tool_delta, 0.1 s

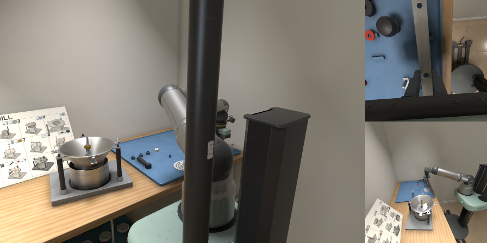R 198 509 1191, 0 100 0, 65 0 -76, 22. Base. Camera 567, 1 29 96, 100 -2 0

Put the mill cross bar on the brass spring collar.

R478493456500500501478 B500500500
